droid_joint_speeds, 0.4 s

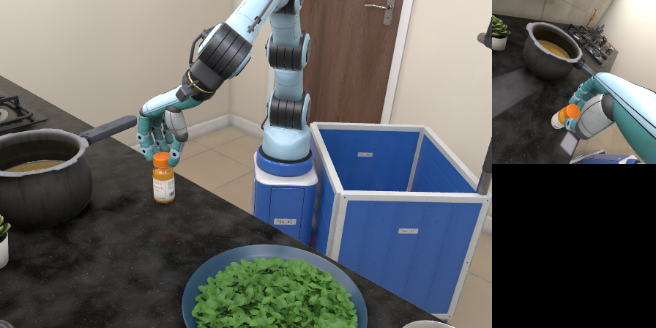R joints -72 25 8 70 -37 86 107, 585 625 104, 2 1 -100, 87 -49 1, 29, tips 18 34 147, 25 82 149, 4 81 149, -15 74 145, -33 76 130. Camera 462 1491 541, -5 -89 -46, -100 3 4

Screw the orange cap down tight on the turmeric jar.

[0.00, 0.01, 0.00, -0.02, 0.01, 0.02, 0.05, 0.87, 0.000, 0.000, 0.000, 0.000, 0.000, 0.000, 0.000, 0.000, 0.000, 0.000, 0.000, 0.000, 0.000, 0.000, 0.000]
